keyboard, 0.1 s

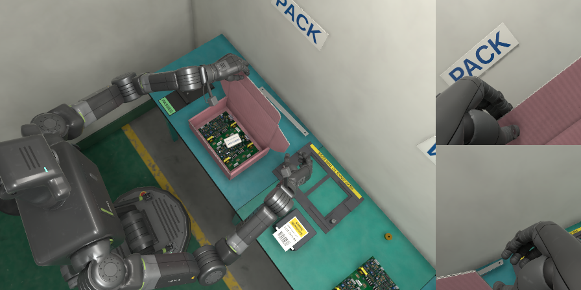R 291 1010 337, -7 52 85, 100 0 8, 32, tips 15 23 124, 21 70 126, 4 70 125, -12 71 122, -28 73 109. L 102 898 598, 50 82 27, -73 57 -39, 1, tips 15 -39 125, 21 -56 125, 3 -54 125, -13 -52 122, -28 -57 109. Base. Camera 1244, 1 94 35, 100 -1 0

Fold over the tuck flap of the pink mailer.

R> x1 L> a6 f1 s4 i2 l3 x1
